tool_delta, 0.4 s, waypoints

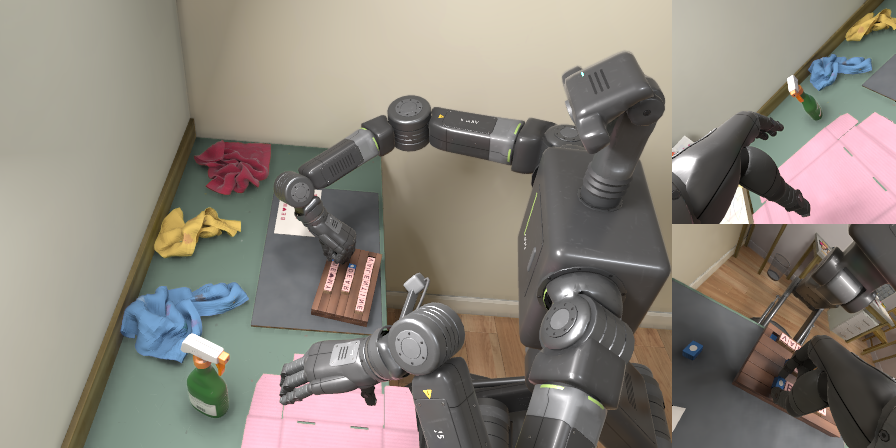R 78 970 875, 0 100 -1, 97 0 -24, 5, tips 16 33 124, 16 61 125, 7 45 63, -10 43 56, -22 41 51. L 51 738 411, 0 100 0, 98 0 -22, 96, tips 15 12 123, 21 -106 124, 4 -106 125, -13 -107 122, -28 -104 102. Base. Camera 1014, 6 70 71, 100 -8 0

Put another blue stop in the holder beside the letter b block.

R500500501500500500503t500499500i500502501r500500500l501499501 L500500500500500500500 B500500500
